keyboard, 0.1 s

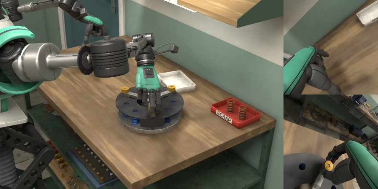R 35 699 1175, -1 100 -2, 17 -2 -99, 23, tips 19 27 124, 24 65 126, 7 66 126, -10 43 56, -22 42 51. L -194 650 1625, 1 100 0, -83 0 -55, 72, tips 16 13 123, 15 -106 124, 6 -43 74, -10 -40 66, -22 -39 59. Base. Camera 796, 0 48 87, 100 0 0

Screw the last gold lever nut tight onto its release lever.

R> q10 z8 thumb -1 -3 0 index 0 3 0 middle 0 3 0 ring 0 -1 2 little 0 -1 1
